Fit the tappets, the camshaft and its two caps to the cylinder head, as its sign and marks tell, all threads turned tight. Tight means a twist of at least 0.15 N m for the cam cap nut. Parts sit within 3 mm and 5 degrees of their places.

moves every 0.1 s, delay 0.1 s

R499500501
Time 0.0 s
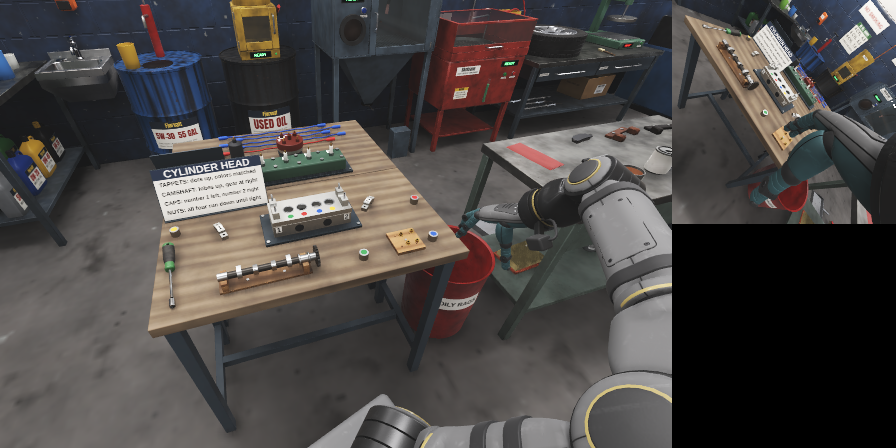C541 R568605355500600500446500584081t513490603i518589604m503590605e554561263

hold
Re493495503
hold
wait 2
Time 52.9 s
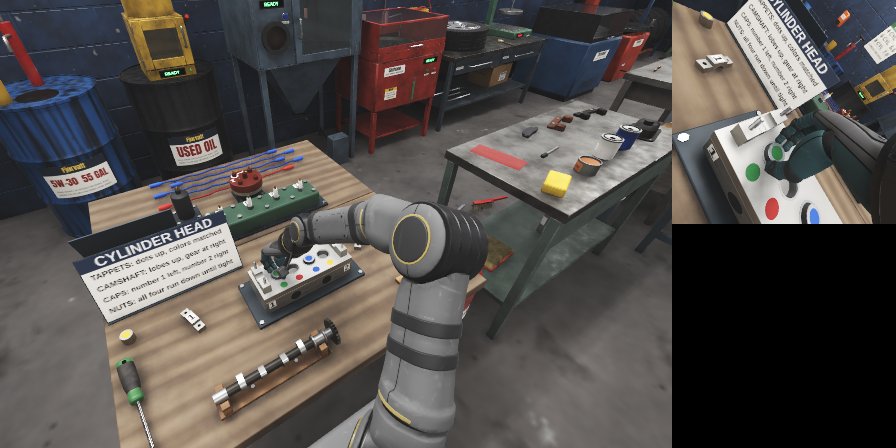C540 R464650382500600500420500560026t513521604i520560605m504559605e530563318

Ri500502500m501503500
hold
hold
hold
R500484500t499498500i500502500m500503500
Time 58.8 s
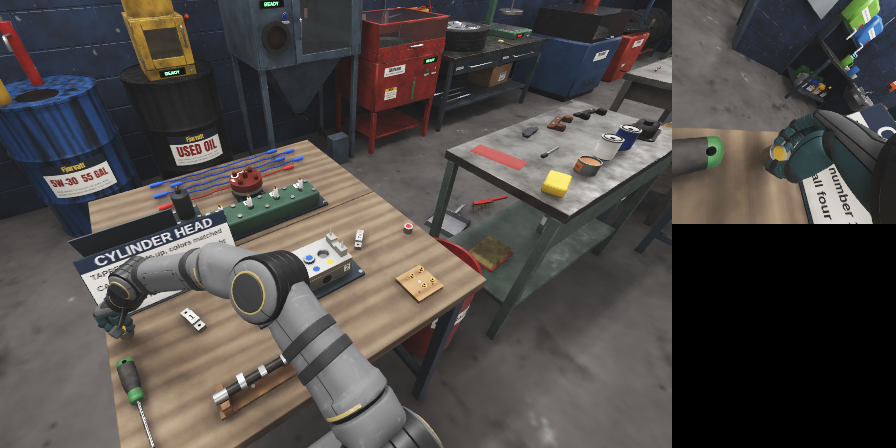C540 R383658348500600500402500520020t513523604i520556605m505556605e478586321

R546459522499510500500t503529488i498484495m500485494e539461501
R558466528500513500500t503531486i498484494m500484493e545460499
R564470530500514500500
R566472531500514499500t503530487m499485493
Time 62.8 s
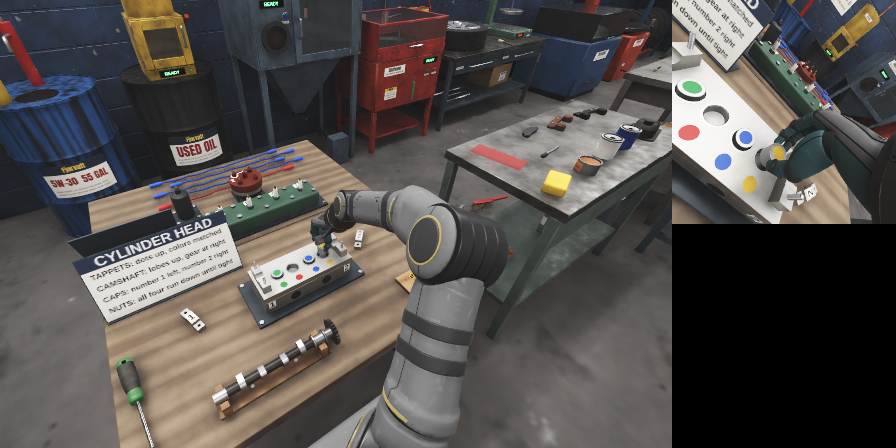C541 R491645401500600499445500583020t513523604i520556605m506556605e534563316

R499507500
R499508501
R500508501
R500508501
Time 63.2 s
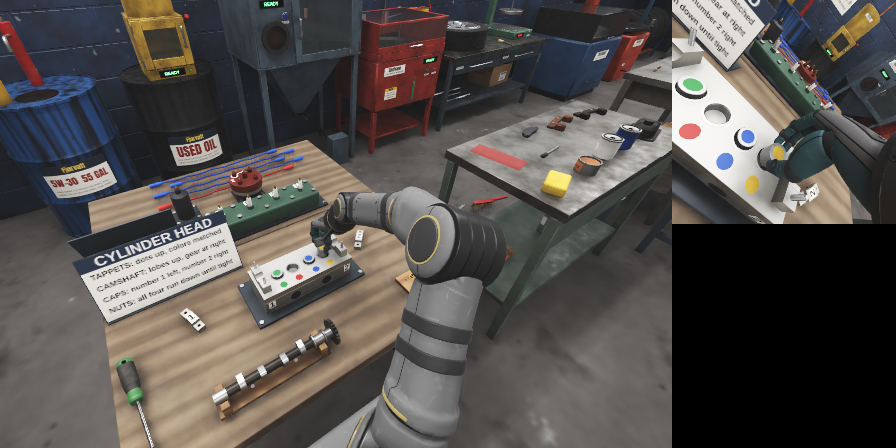C541 R491647401500600499445500583020t513523604i520556605m506555605e534563317

R500508500
R500509500
R500507501
hold
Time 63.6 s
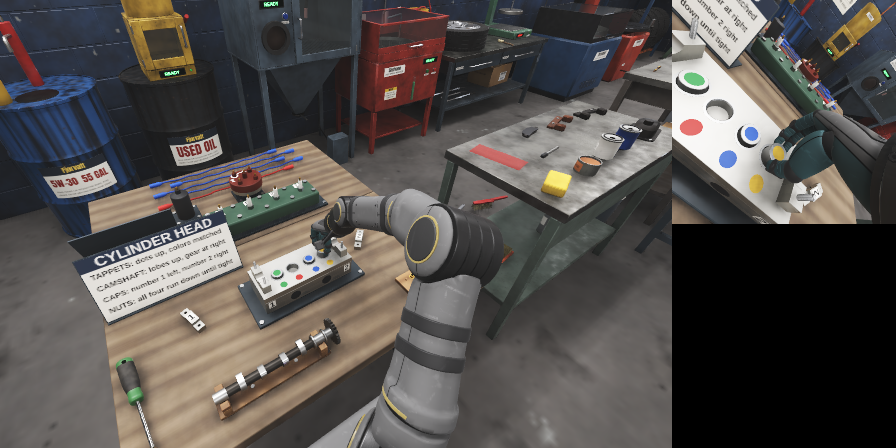C540 R491649401500600499445501583020t513522604i520556605m506555605e534564318

hold
hold
hold
Rt501513497i499493498m500494498
Rt500501500i500499500m500499500
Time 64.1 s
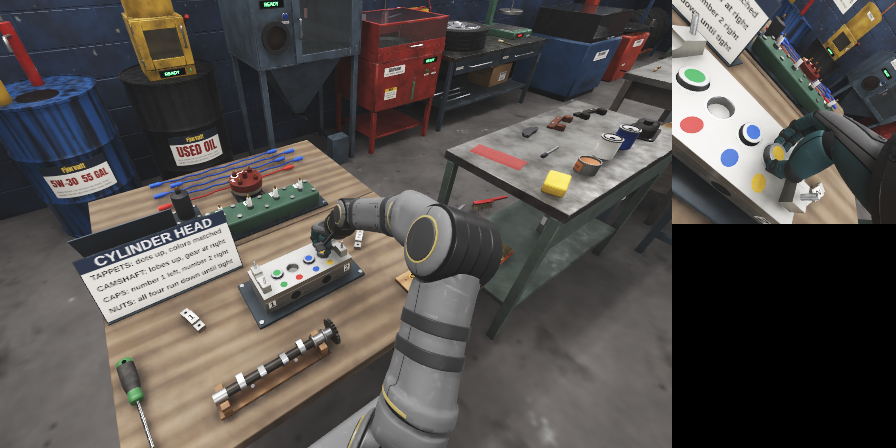C540 R491650401500600499445500583021t513522604i520556605m506555605e534565318

Rt500499500i500501500m500501500
Rt500499500i500502500m500502500
Rt500499500i500503500m500503500
Rt500498500i500503500m500503500
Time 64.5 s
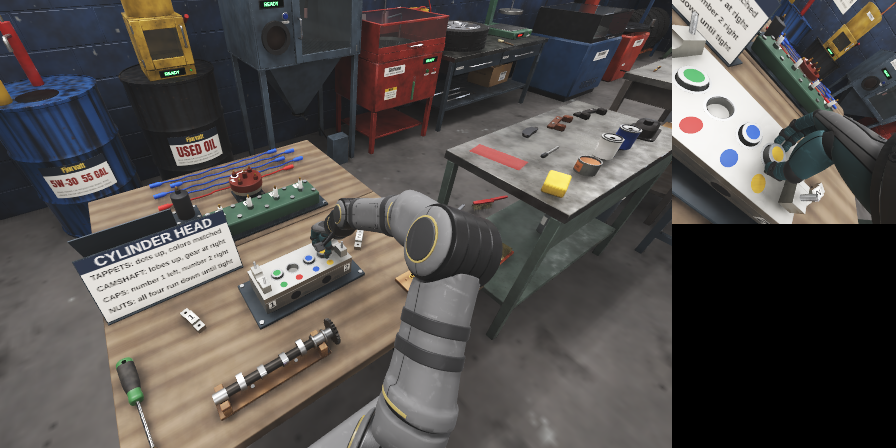C541 R491650401500600499445500583025t513519605i520557606m506557605e534565318

Rt500494500i500506500m500506500
Rt500495500
Rt500497500
hold
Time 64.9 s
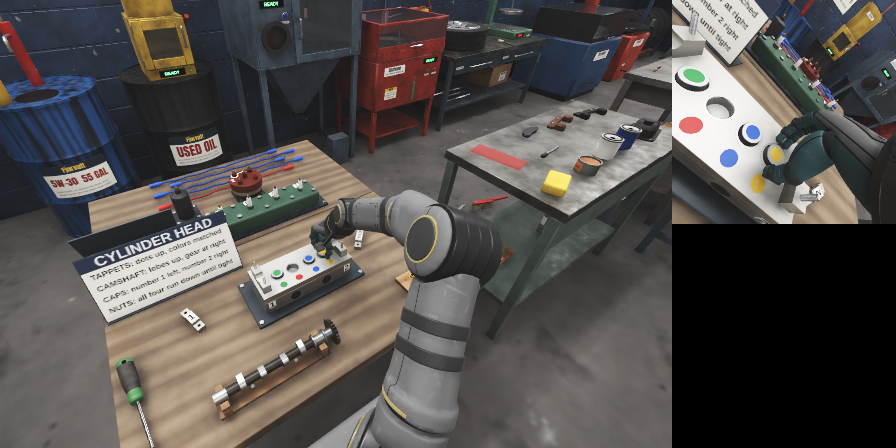C541 R491650401500600499445500583036t513515605i520563606m506563606e534565318

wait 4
R500491500
R500481500
R500467500
R500457500
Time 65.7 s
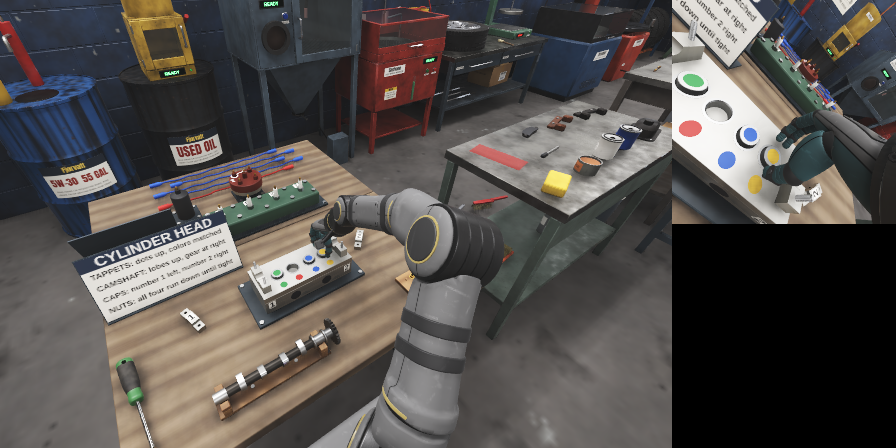C541 R491647401500600499445500583036t513515605i520564606m506563606e534564317

R500454500
R500457500
R500469500
hold
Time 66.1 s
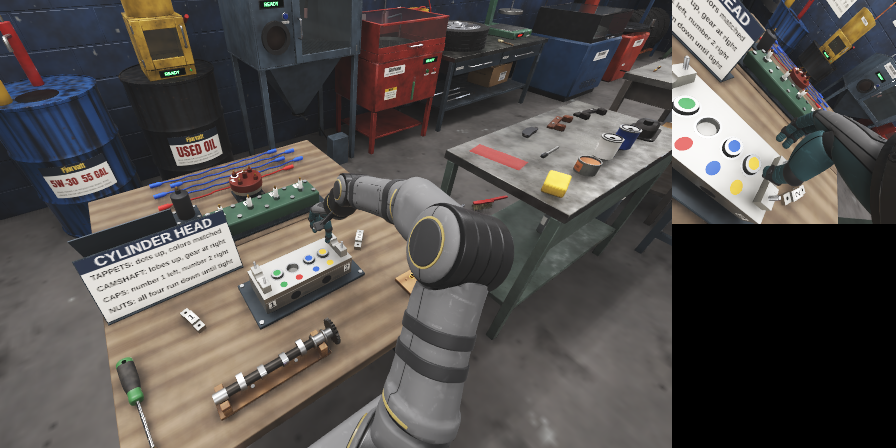C540 R491634401500600500445500583036t513515605i520564606m506563606e533560313

hold
hold
hold
hold
B499497500
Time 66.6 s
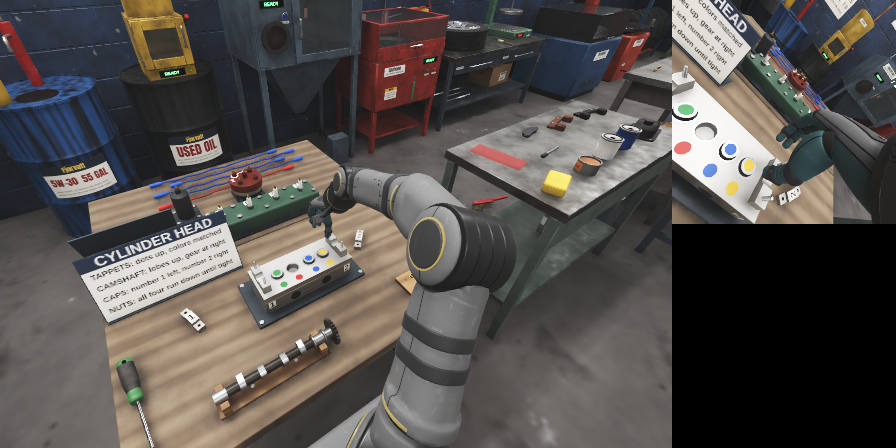C541 R491631401500600499445500583036t513515605i520564606m506563606e533559311

B495486500
B489472500
B483459500
B479450500
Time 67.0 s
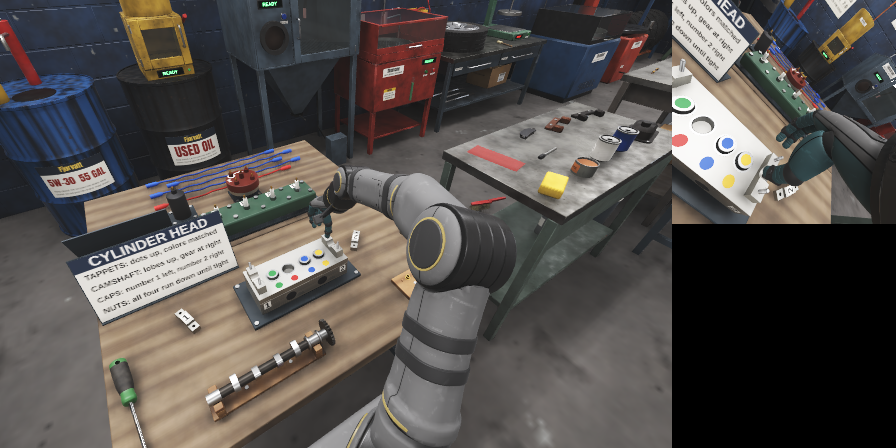C541 R492636401500600499445501583036t513515605i520564606m506563606e535564311

B478446500
B478447500
B481452500
B485461500
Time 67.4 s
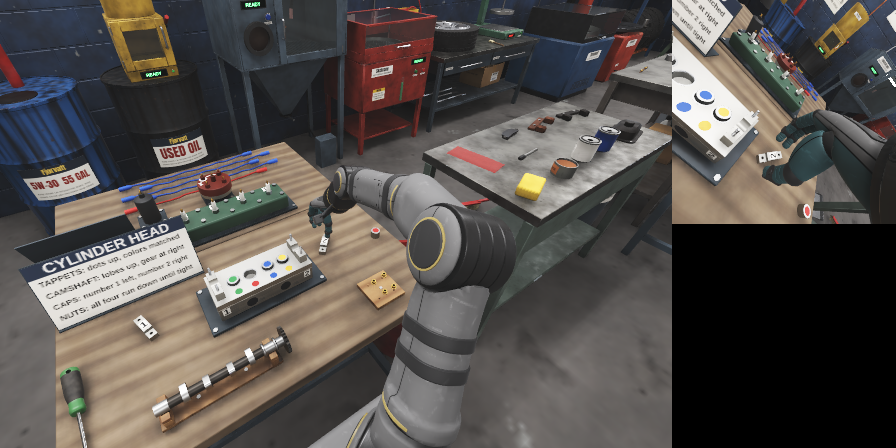C541 R492635401500600499445500584036t513515605i520564606m506563606e533563311

B490474500
hold
hold
hold
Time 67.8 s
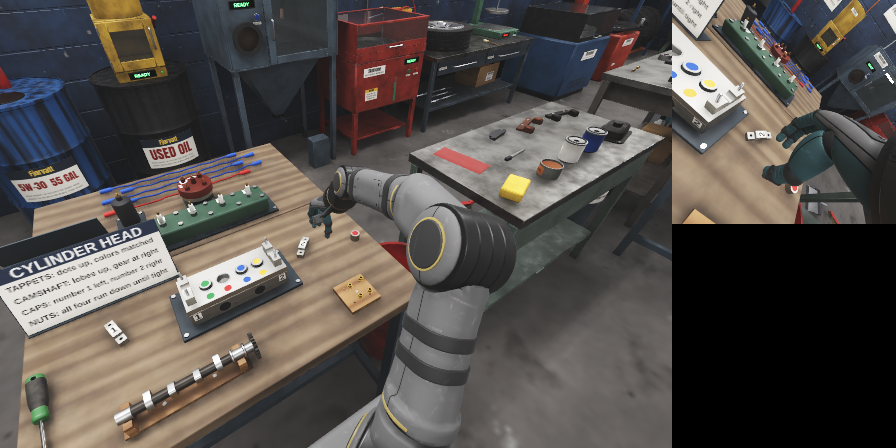C541 R489635399500600499445500583036t513515605i520564606m506563606e530563309

hold
hold
hold
hold
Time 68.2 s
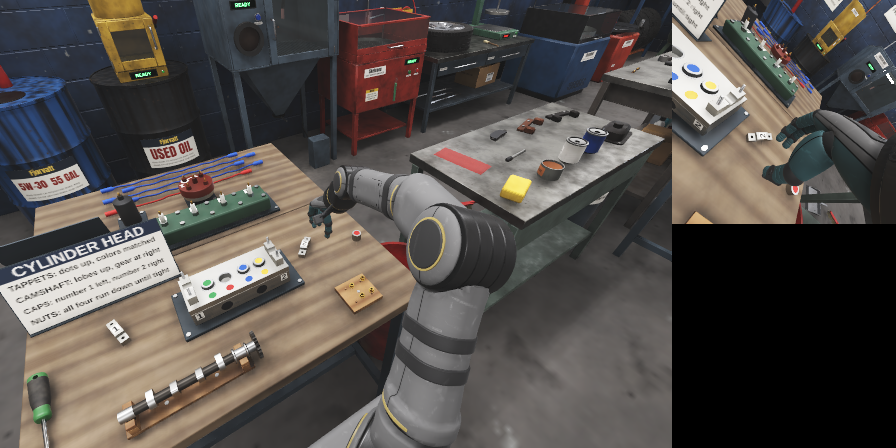C541 R492632399500600499444500583036t513515605i520564606m506563606e534560309

R503490504t500498500i500502500m500502500
R508484510500501500500m500503500
R517493522500504500500i500502500
R525511532500508500500
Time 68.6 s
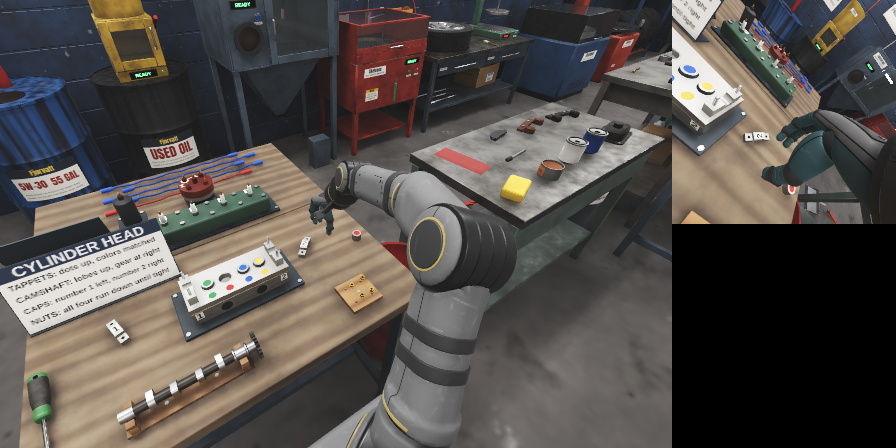C541 R493629401500600500445500583040t513513605i520565606m506566606e534560309

R531528541500511500500
R534537544500511500500
R535541545501511500500
R536542545501511499500
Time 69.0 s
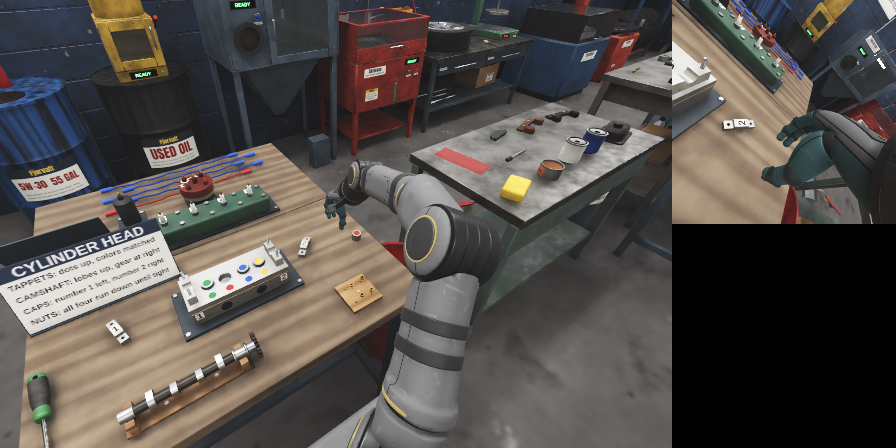C541 R502636412499600499453501588041t512513605i520566606m506566606e535566317

R534540542501511499500
R531537539501511499500
R524531531501509500500
R518526524
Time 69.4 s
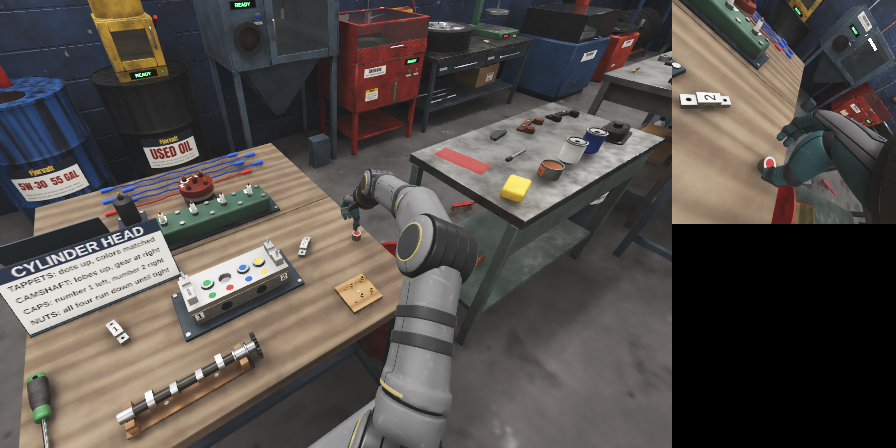C541 R512649425500600499464501593041t512513605i520566606m506566606e535578327

R512521516
R507518509
R504512504
hold
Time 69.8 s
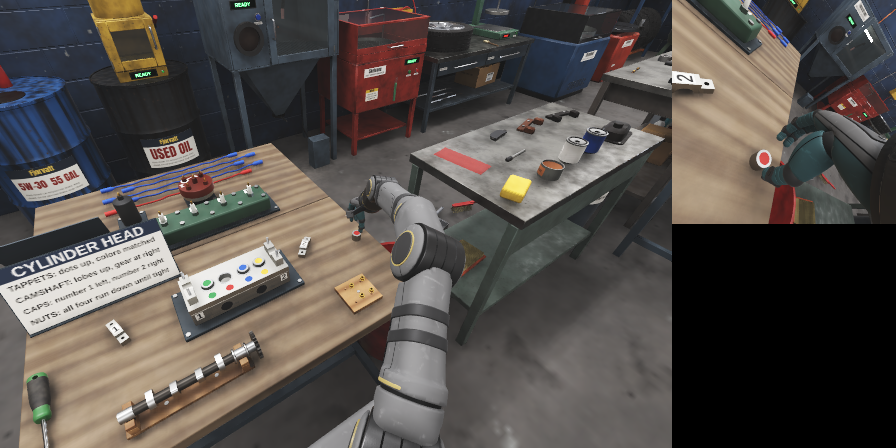C541 R516655430500600500467500594041t512513605i520566606m506566606e535587331

R501502501
hold
hold
hold
R499511503
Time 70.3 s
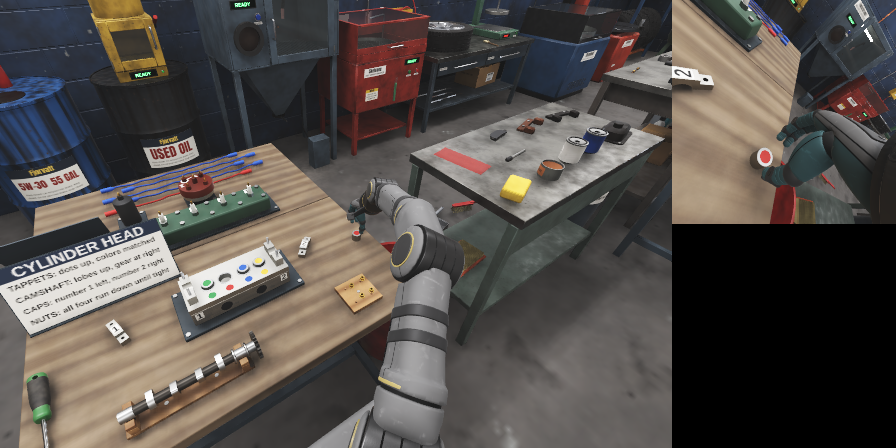C541 R516656431500600500467500594041t512513605i520566606m506566606e535588332

R498522505
R498528506
R498525504
R499516502
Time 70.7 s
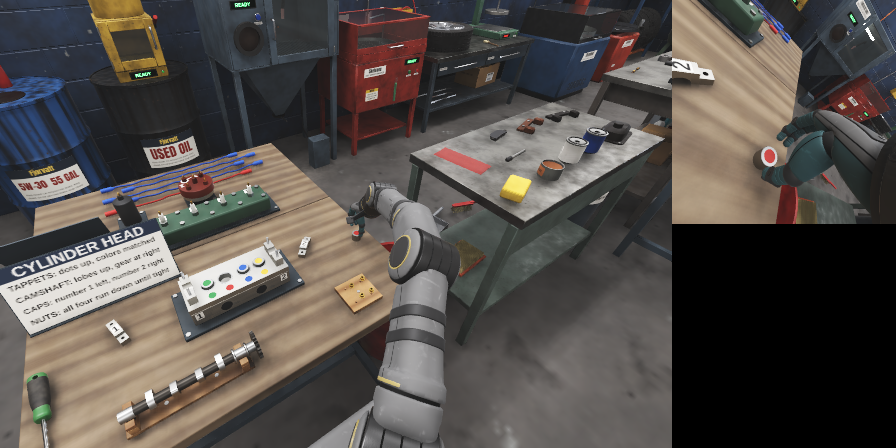C541 R516661432500600500467500594041t512513605i520566606m506566606e534591334

hold
hold
hold
hold
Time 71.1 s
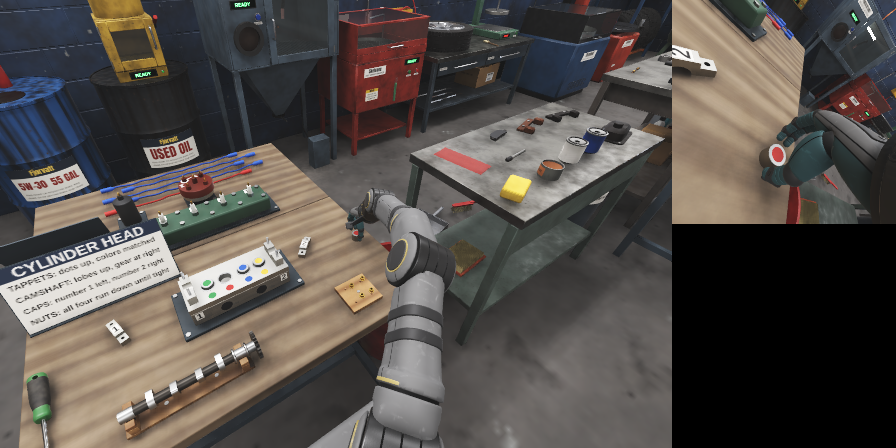C541 R516665432500600500467500594041t512513605i520566606m506566606e534594334

Rt500504500i500497500m500497500
Rt500509500i500491500m500491500
Rt500507500i500493500m500492500
Rt501510498i499495499m500495498
Rt502521494i499490497m499491496
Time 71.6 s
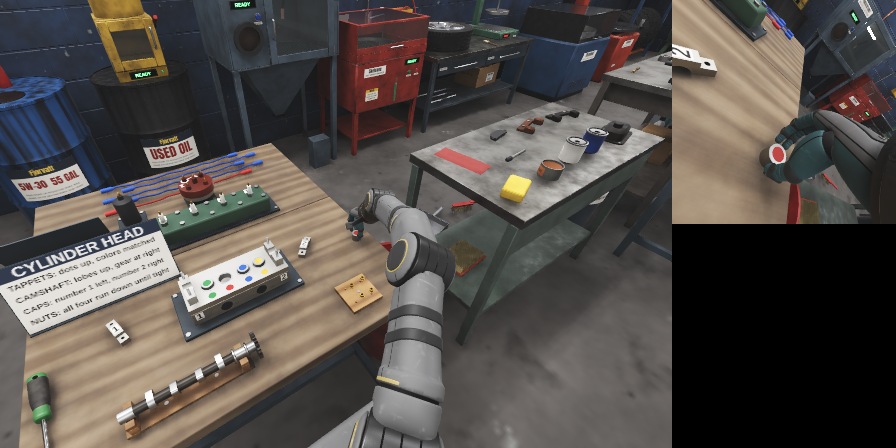C541 R516665432500600500467500594028t513519605i520559606m506560606e534594334

Rt503531488i498485495m499486494
R500498500t503530488i498483495m499485495
R500489500
R499478499
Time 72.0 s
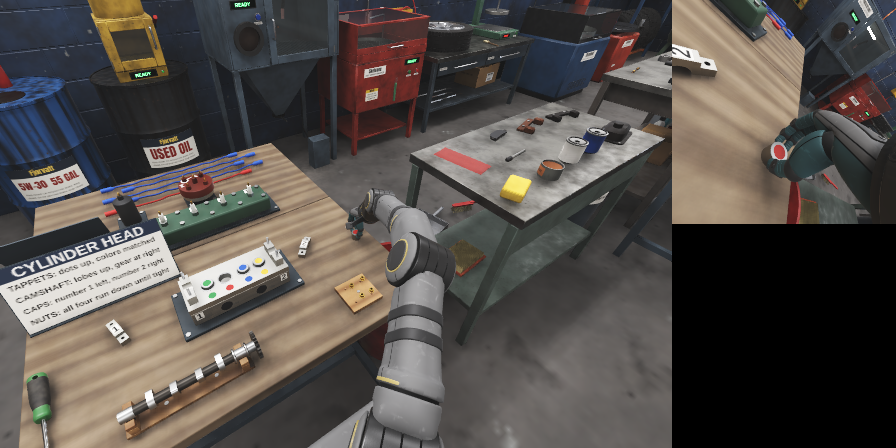C541 R516665432500600500467500594020t513525604i520558605m505557604e534594334

R492464495t503529487
R483455489500501500500
R468454480
R456457472
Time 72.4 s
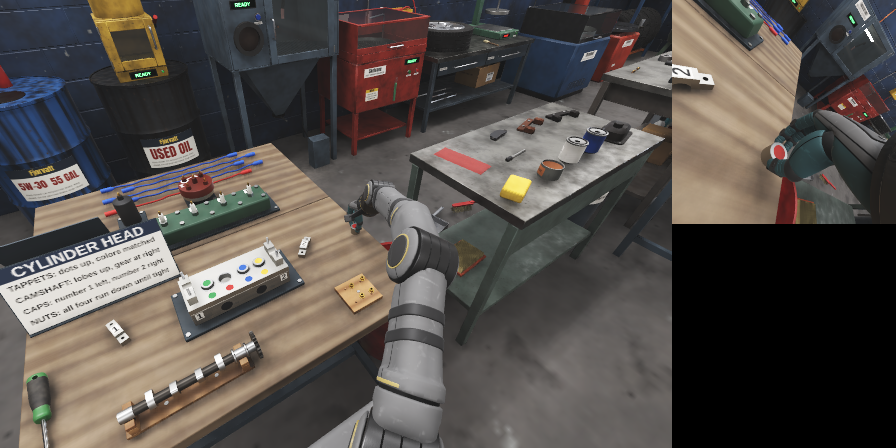C541 R514657431500600500467500595020t513524604i520557605m505557605e534588332

R447462466500502500500
R443465463
R442467461499502500500e473460472
R441467461499502500500e472465471
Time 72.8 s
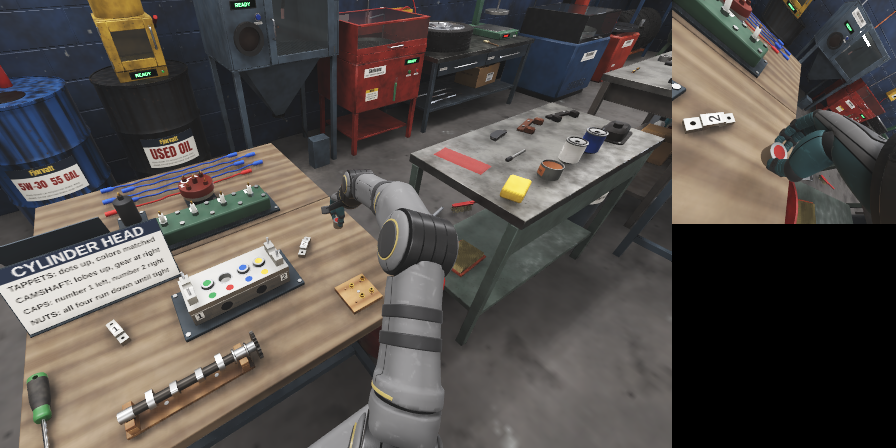C541 R500644422500600501469499595020t513525604i520557605m505557605e527573325

R441467461e472469471
R440469461500502500500e471473471
R439474461500502500500
R438480460
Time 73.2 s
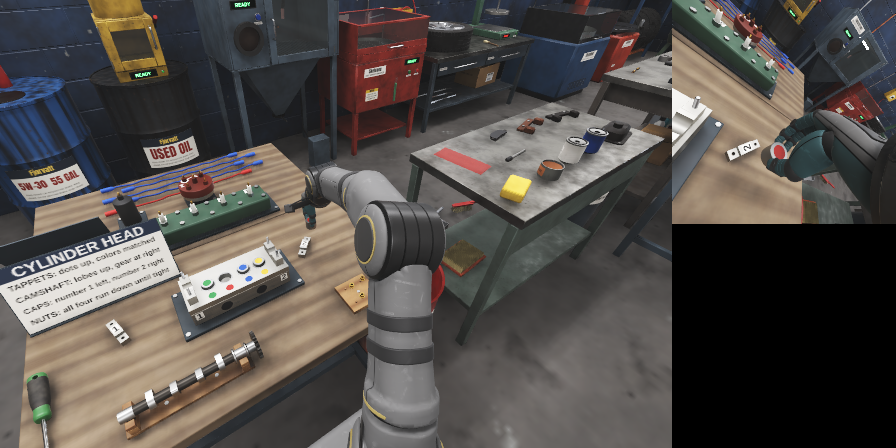C541 R482634410500600500471500596020t513525604i520557605m505557605e519563316

R436487459500502500500
R435493459
R435501459499502500500
R436508459499502500500
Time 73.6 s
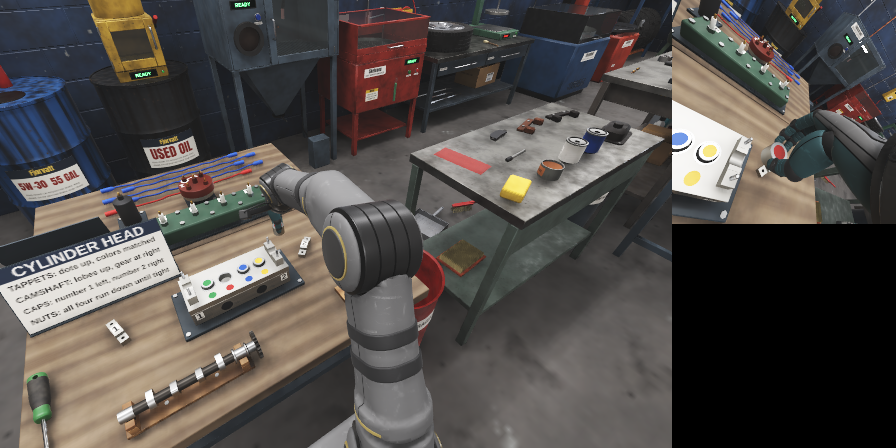C541 R462630397500600500473500596020t513525604i520557605m505557605e510558309

R438518460
R442525462500502500500
R450530468
R460531474
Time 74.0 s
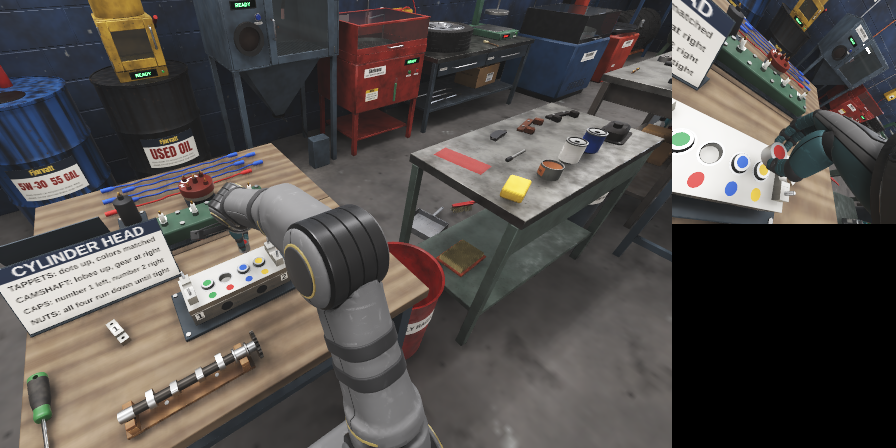C541 R443634385500600500475500597020t513525604i520557605m505557605e500558305

R474529483t502528487m500486494
R486524490
R495517496
hold
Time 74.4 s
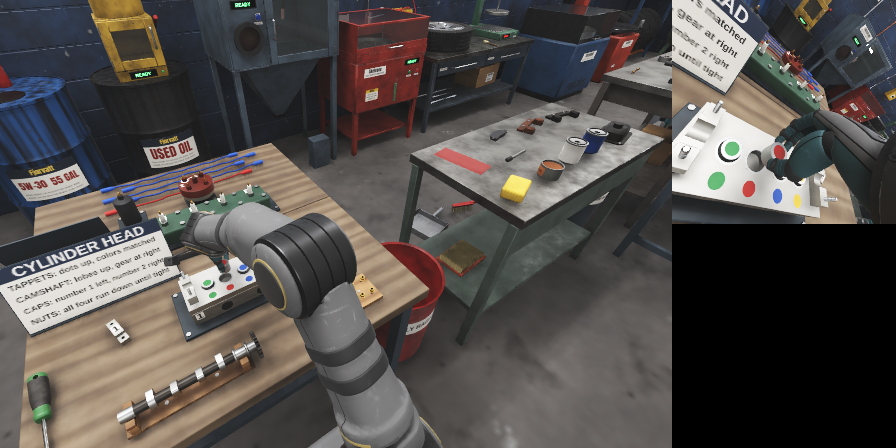C541 R433643378500600500475500597020t513524604i520557605m505557605e493561305

hold
hold
hold
hold
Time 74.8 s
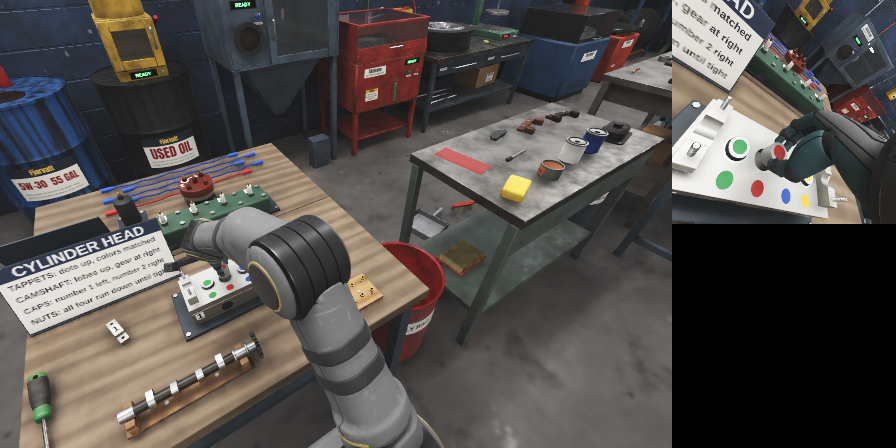C541 R433645378500600500475500597020t512524604i520557605m505557605e492562305

R500501500
R500504500
R499506499
R499507499
R500507500
R500507500
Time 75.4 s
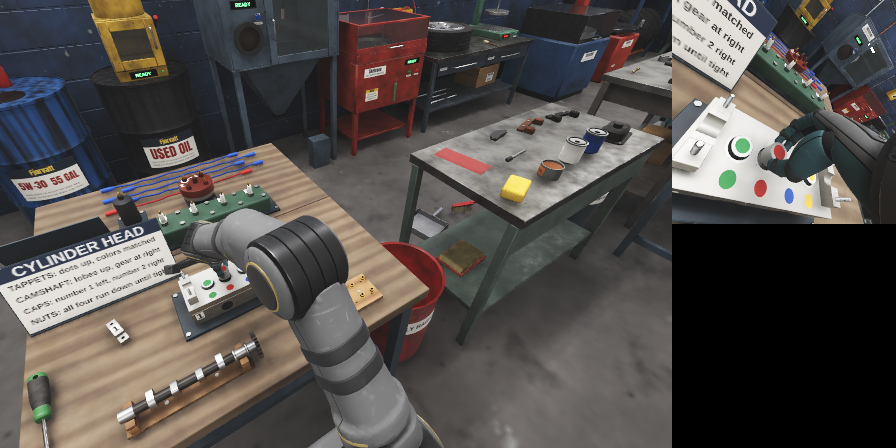C541 R432647377500600500475500597020t512524604i520557605m505557605e492562305

R501507500
R501507500e499503504
R500508500
R500507500
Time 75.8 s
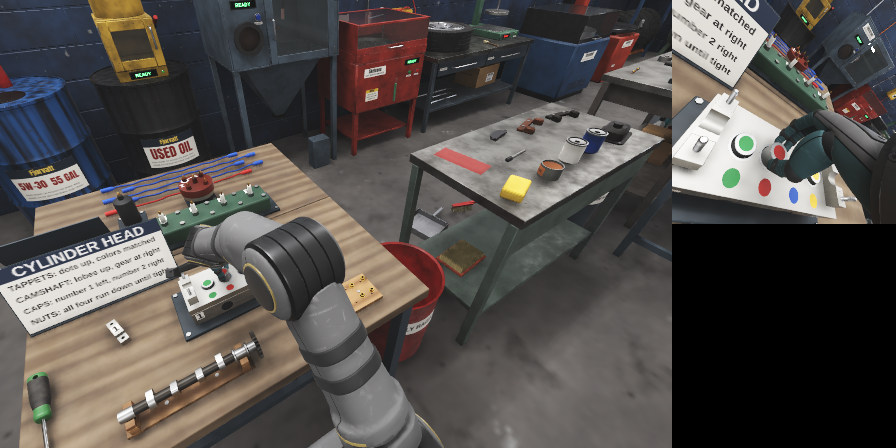C541 R432649377500600500475500597020t512524604i520557605m505557605e491563306

R500505500
hold
hold
hold
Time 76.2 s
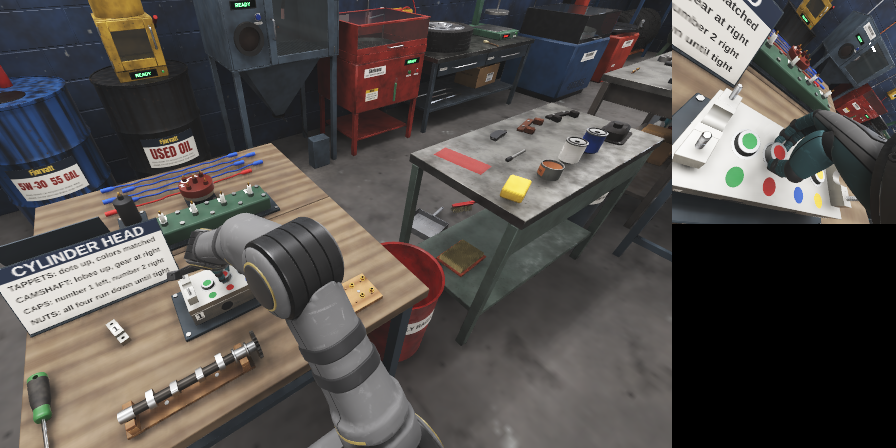C541 R432651377500600500475500597020t512524604i520557605m505557605e490563307

hold
Rt501515495i499492497m500492497
Rt501500500i500499500m500499500
Rt500499500i500501500m500501500
Rt500499500i500502500m500502500
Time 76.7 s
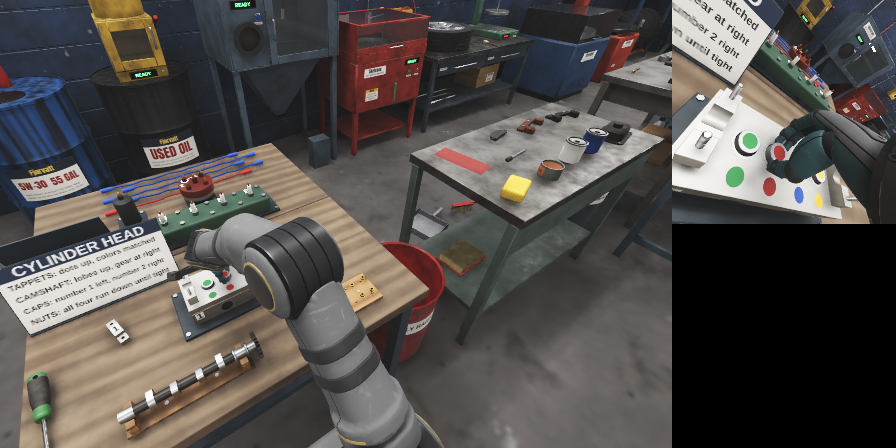C541 R432651377500600500475500597023t512522604i520558605m505558605e490563307

Rt500499500i500502500m500502500
Rt500498500i500503500m500502500
Rt501492500i500505500m500506500
Rt501494500i500504500
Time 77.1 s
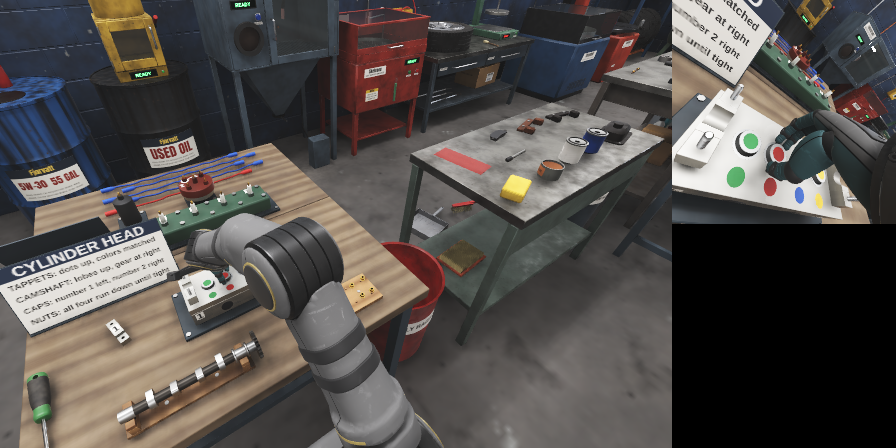C541 R432651377500600500475500597027t512521604i520561605m505561605e490563307

Ri500502500m500503500
Rm500499500
Rm500499500
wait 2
R501485498t500498500i500502500m500502500
R501470494
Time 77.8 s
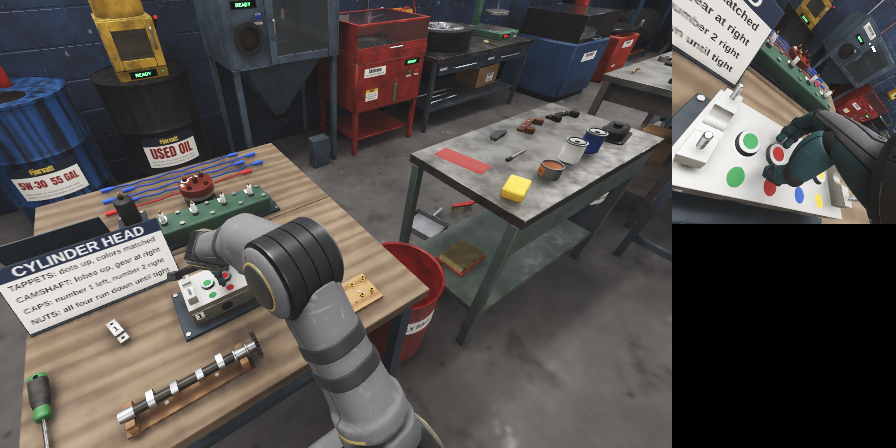C541 R432651377500600500475500597036t513515604i520564605m505564605e490563307

R502456480500497500500
R503453465500494500500
R503460448500491500500
R503472438500489500500
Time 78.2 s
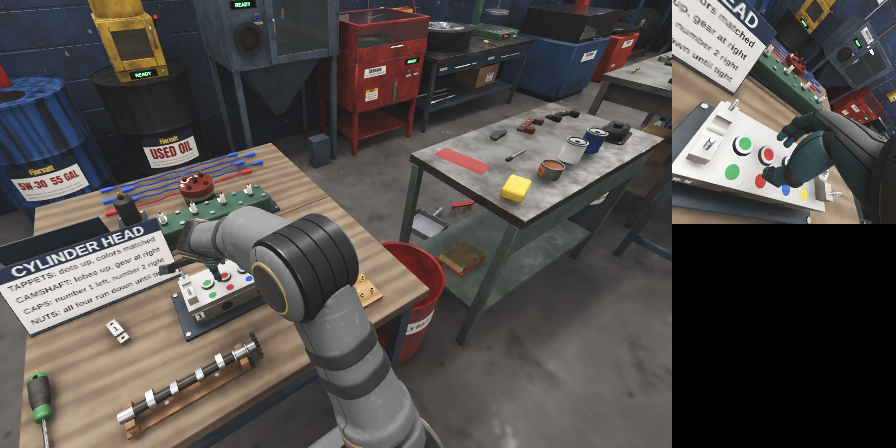C541 R433641372500600500473500596039t512514604i520565605m505566605e495558302

R503490432500488500500
R504507430500487500500
R505520430499487499500
R504527431499487499500
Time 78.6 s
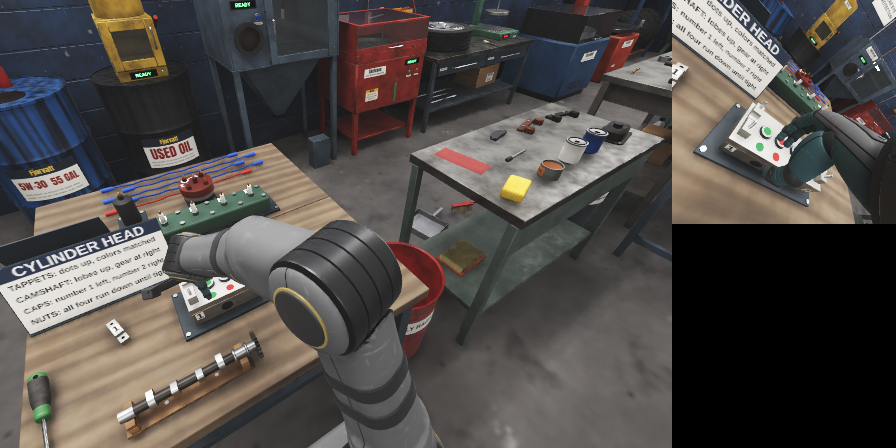C541 R434635353500600501462499592039t512514604i520565605m505566605e503551290

R504529434499487500500
R504528438499488500500
R504525449499490500500
R503521461499493500500
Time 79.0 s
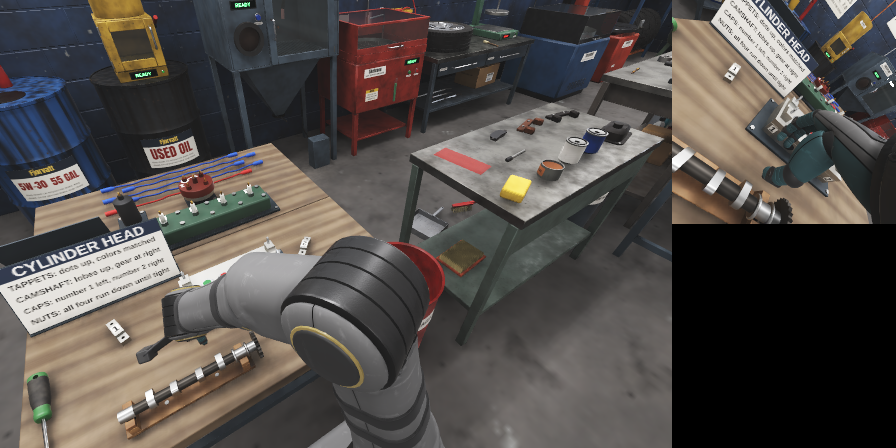C541 R435643332500600501450499586039t512514604i520565605m505566605e506549282

R502518475
R501516485
R501512492
hold
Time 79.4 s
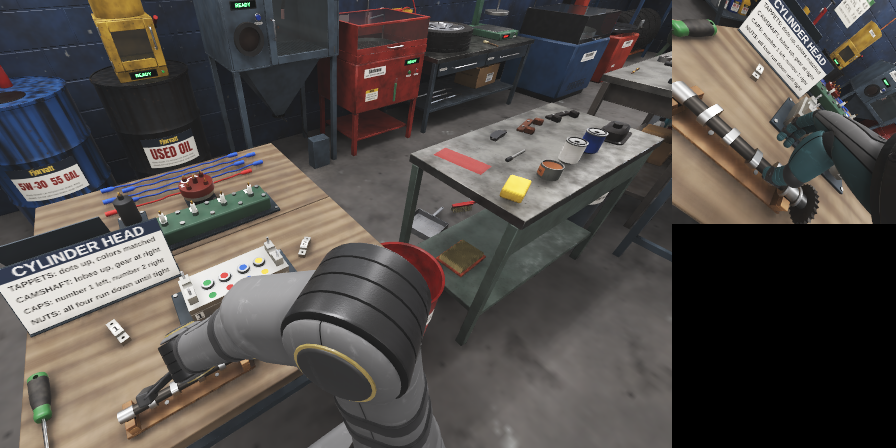C541 R436649322500600500444500583039t512514604i520565605m505566605e506549281

hold
R500501501
hold
hold
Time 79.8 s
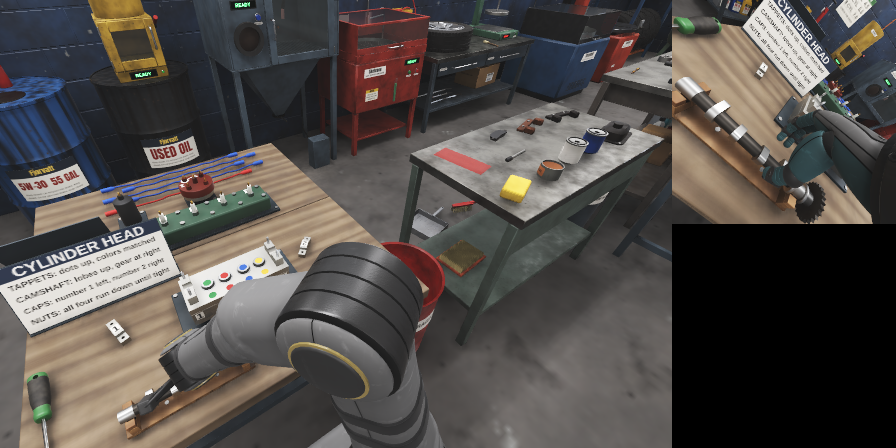C541 R436651321500600500444500583039t512514604i520565605m505566605e505549281

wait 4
R501500502
hold
hold
hold
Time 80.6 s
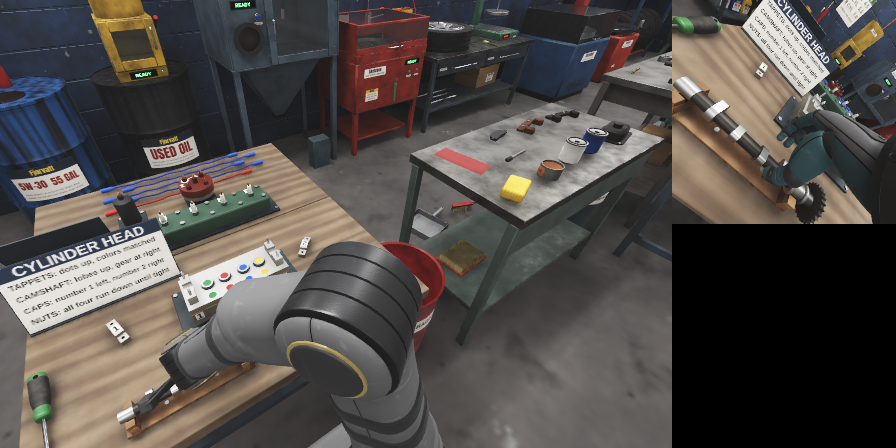C541 R436651321500600500444500583039t512514604i520565605m505566605e505549282

hold
R500509503
R500518506
R500525506
R500526505
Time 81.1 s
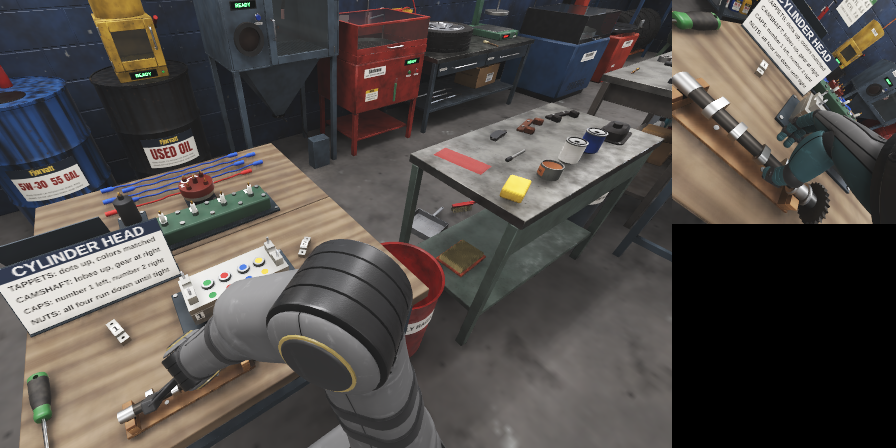C541 R436654322500600500444500583039t512514604i520565605m505566605e503549283

R500522503
R500516501
R501510501
hold
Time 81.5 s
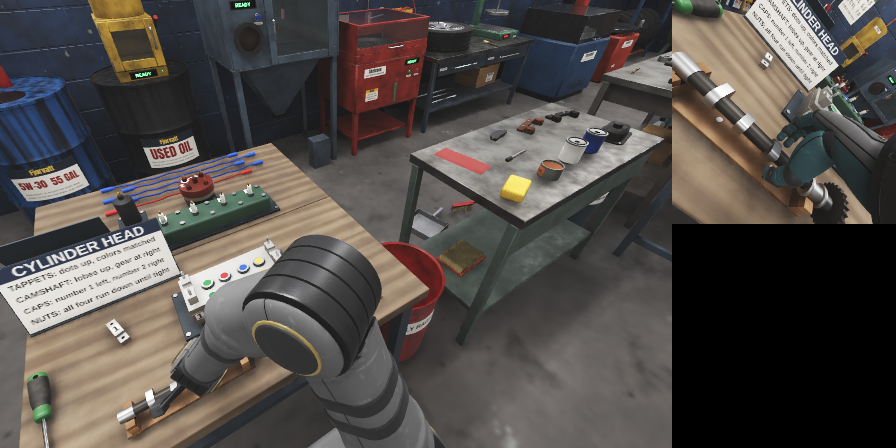C541 R436661323500600500444500583039t512514604i520565605m505566605e498552286

hold
hold
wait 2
Rt500506500i500495500m500495500
Rt500511500i500489500m500489500
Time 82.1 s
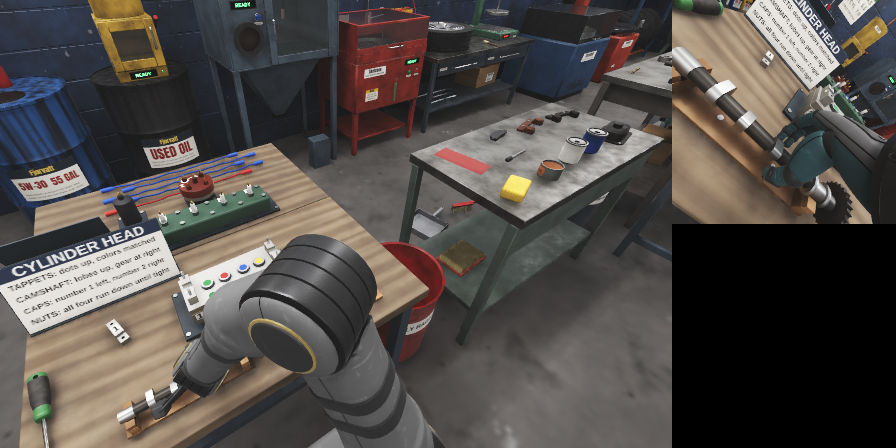C541 R436662323500600500444500583039t512514604i520565605m505566605e497552287

Rt500512500i500488500m500488500
Rt500510500i500489500m500489500
Rt501506499i499497499m500498499
Rt503520492i498490496m500494496
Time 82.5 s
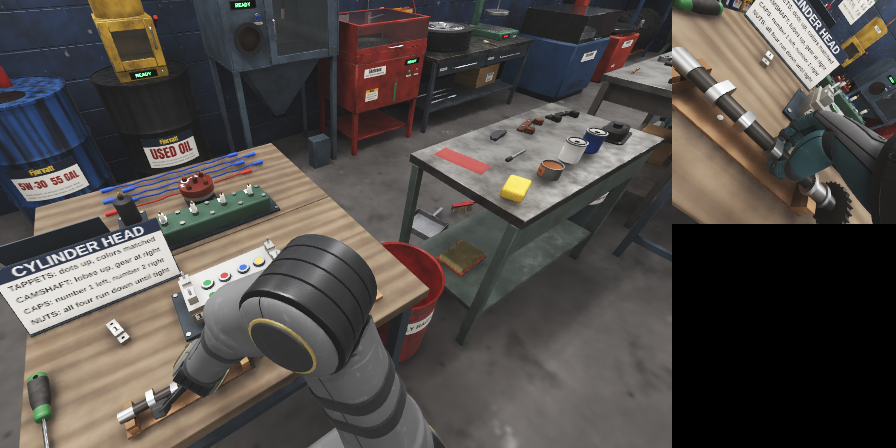C541 R436662323500600500444500583019t512524604i520557606m505554605e497552287

Rt505533482i497483492m499488492
Rt505534481i498481492m499486492
Rt505532483i497478492m499484493
R500498501t504525488i498482494m500488495
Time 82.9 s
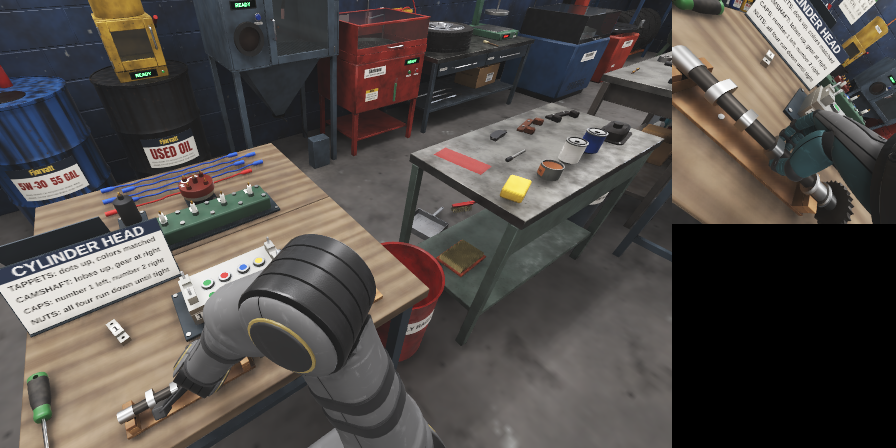C541 R436662323500600500444500583014t512528603i520556605m504552603e497552287

Rt504524490i498483495m501489496
Rt505528486i499481493m502487494
Rt504525489i498483494m501489495
hold
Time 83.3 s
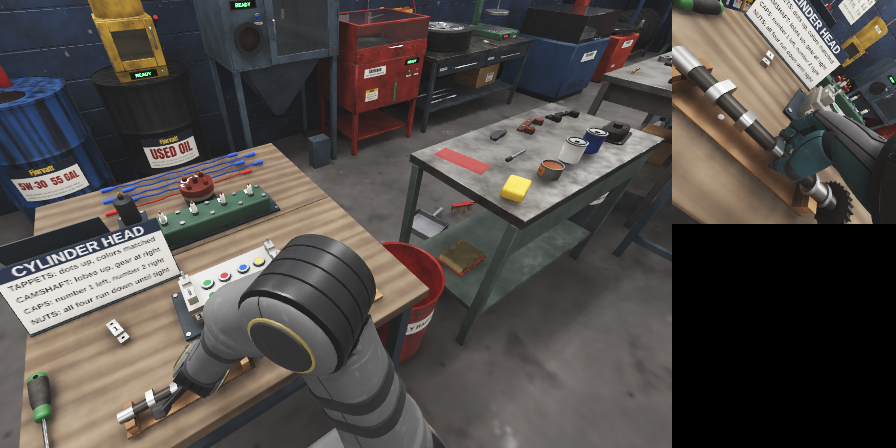C541 R436662323500600500444500583014t512527603i520556605m505552604e497552287

Rt504527488i498482494
Rt503525489i498483494
hold
R500498500t504529486i496482493m499488494
Rt504532483i496480492m499486493
hold
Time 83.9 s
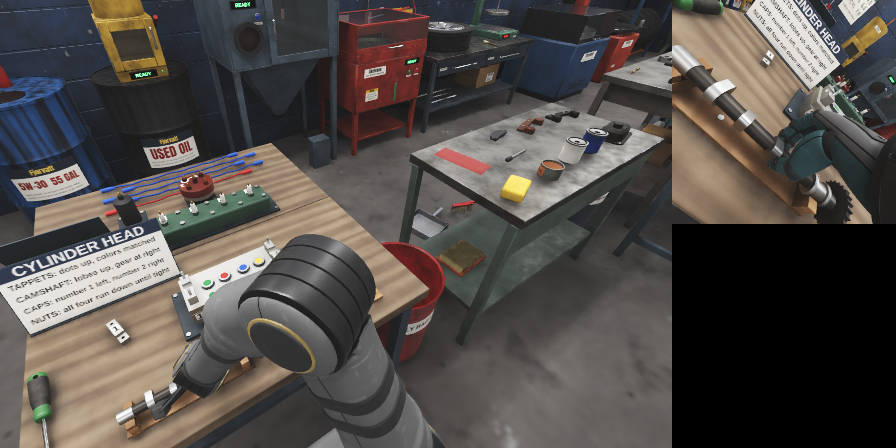C541 R436662323500600500444500583014t512527603i520556605m506552604e497552287

Rt503525489i498484494m498490495
hold
hold
R501495501
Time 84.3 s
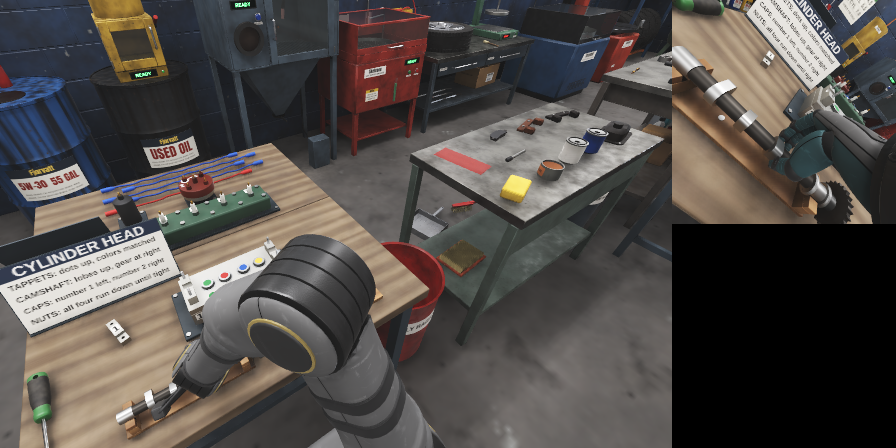C541 R436662323500600500444500583014t512527603i519556605m505552604e497552287

R501492501
R501488501499500501500
R501483500499500502500t504529486i498482493m500488494
R502479500498500503500t505532483i498480492m500486493
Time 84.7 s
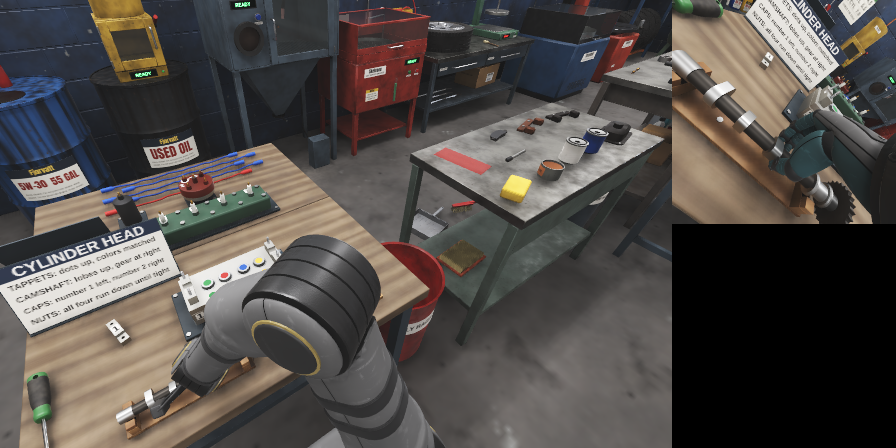C541 R436660323500600499444500583014t512527604i519556605m505552604e498552286

R502473500498500504500t506535480i498478491m500484492
R502473500
R501475500498499503500t506537478i497475490m497482491
R501480500t506537479i497477491
